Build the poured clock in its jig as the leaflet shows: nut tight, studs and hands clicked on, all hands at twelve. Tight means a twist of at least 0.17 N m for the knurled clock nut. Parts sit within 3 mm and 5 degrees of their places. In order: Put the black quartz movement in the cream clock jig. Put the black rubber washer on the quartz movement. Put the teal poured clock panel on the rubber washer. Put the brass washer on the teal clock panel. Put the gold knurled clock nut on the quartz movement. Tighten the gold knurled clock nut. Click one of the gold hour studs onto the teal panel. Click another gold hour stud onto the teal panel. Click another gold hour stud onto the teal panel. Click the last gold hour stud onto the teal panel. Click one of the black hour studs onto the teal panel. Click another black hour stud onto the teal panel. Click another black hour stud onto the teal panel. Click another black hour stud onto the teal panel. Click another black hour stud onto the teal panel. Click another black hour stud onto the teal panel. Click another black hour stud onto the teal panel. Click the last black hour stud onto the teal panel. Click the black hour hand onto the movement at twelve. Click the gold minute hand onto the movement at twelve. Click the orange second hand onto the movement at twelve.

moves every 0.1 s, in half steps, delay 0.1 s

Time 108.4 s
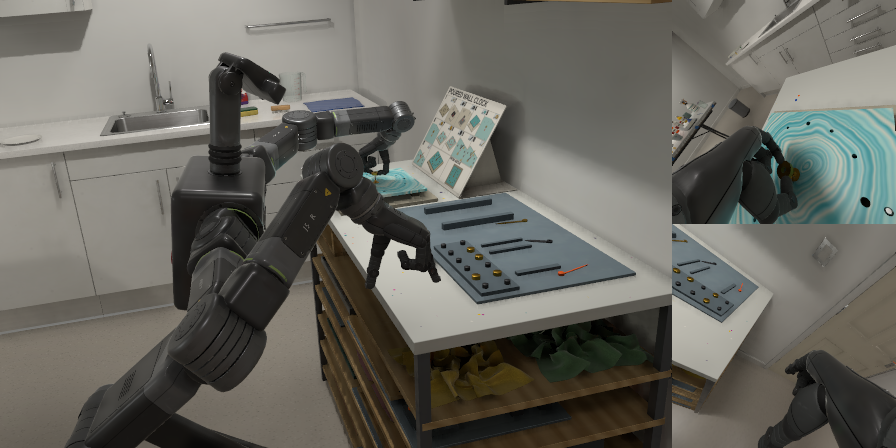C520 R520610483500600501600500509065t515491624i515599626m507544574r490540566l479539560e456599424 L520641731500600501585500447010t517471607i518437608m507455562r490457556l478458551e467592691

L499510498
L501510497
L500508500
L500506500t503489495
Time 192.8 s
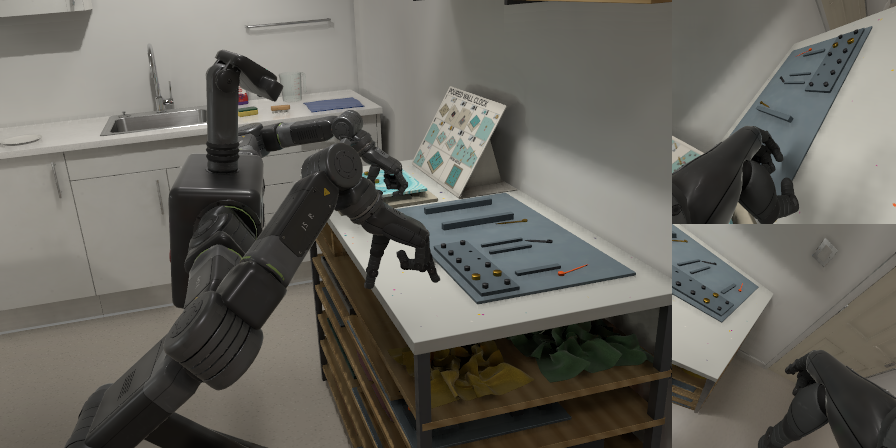C520 R520610483500600501600500509065t515491624i515599626m507544574r490540566l479539560e455598424 L526636658500600500404500529014t517473607i517433608m506456574r490460566l479461560e434600699

L546498394
L544500395
L544498395
L544498395
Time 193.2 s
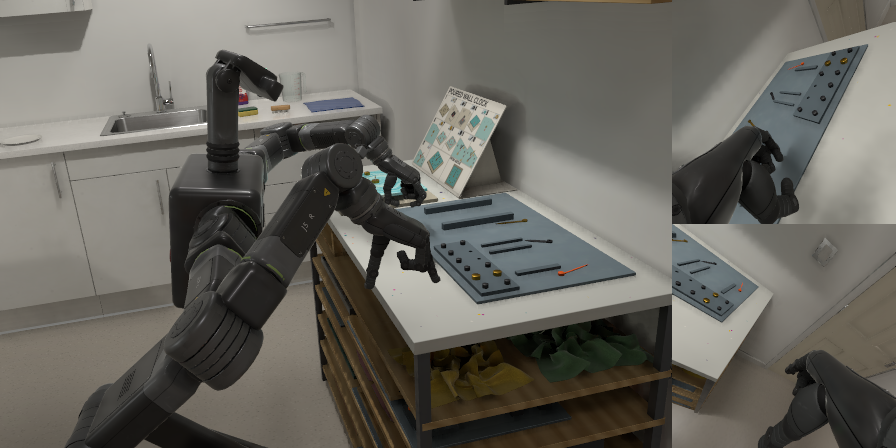C520 R520610483500600501600500509065t515491624i515599626m507544574r490540566l479539560e455598424 L535636636500600500404500528014t517473607i517433608m506456574r490460566l479461560e455600696

L544498395
L544498395e603494445
L544498395e599492436
L544498395e595492426
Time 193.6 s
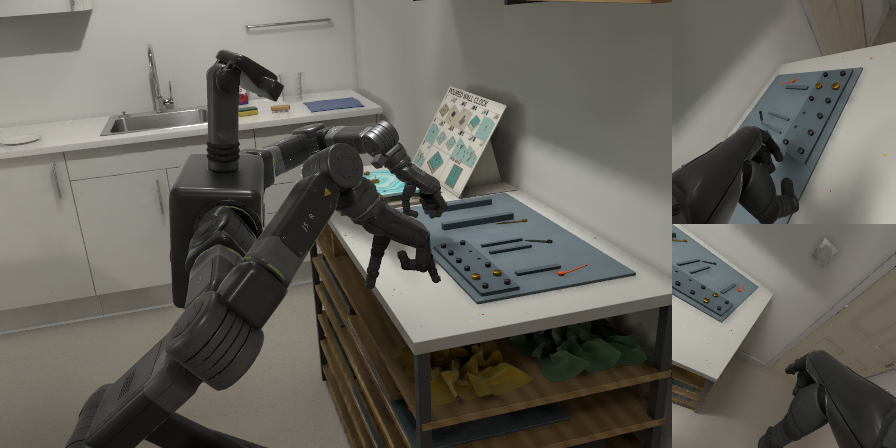C520 R520610483500600501600500509065t515491624i515599626m507544574r490540566l479539560e455598424 L545636614500600500404500528014t517473607i517433608m506456574r490460566l479461560e478600686

L542500396e588496422
L542498396e580496417
L542498396e572496413
L542502396e566496407
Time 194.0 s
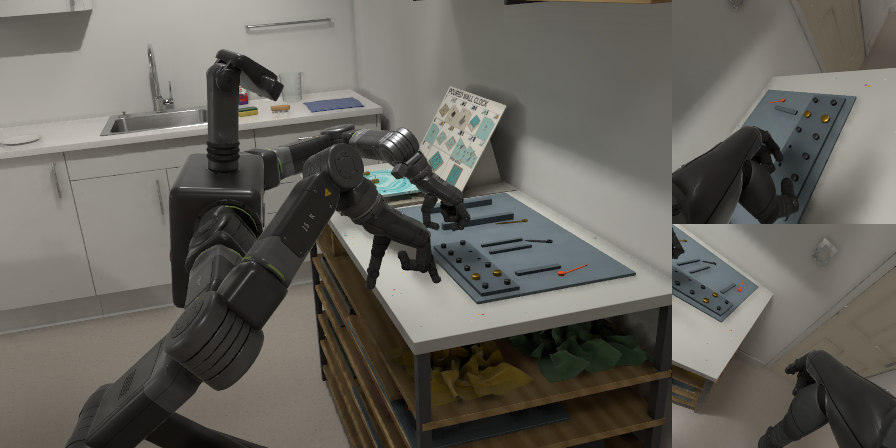C520 R520610483500600501600500509065t515491624i515599626m507544574r490540566l479539560e455598424 L554636591500600500404500528014t517473607i517433608m506456574r490460566l479461560e497599669

L540508400e556500406
L536528412e544512417
L530548428e530522433
L518554458
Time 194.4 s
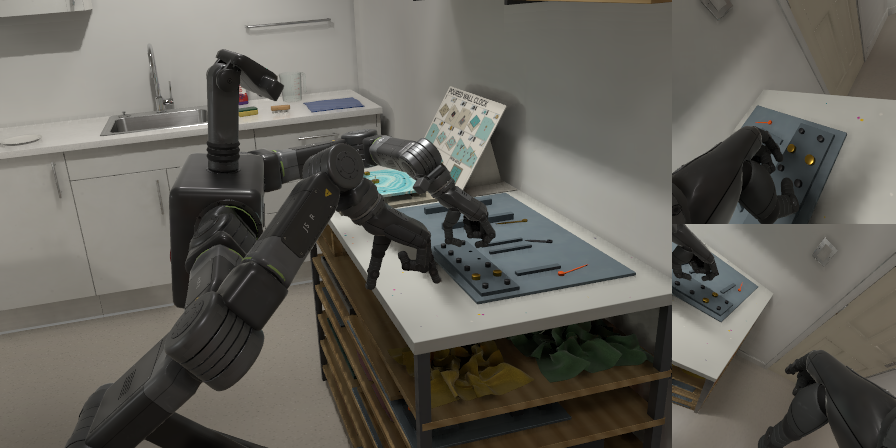C520 R520610483500600501600500509065t515491624i515599626m507544574r490540566l479539560e455598424 L563639569500600500404500529014t517473607i517433608m506456574r490460566l479461560e509599650

L506544484
L500526500
hold
hold
